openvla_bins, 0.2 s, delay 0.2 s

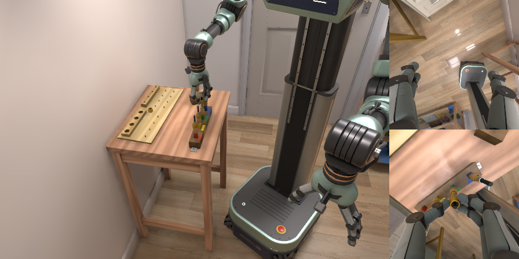R 30 -131 1248, 11 75 65, 73 -51 46, 13, tips 0 -16 145, 12 14 146, -12 14 146. L 292 200 661, 6 76 65, -72 -42 56, 126, tips 0 75 145, 12 -74 147, -12 -74 147. Base. Camera 850, -6 -76 -65

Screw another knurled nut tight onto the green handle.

129 135 134 128 128 128 1 128 128 128 128 128 128 128 128 128 128 128 128 128 128 128 255 128 128 128 128 128 128 128 128 128 128 128 128
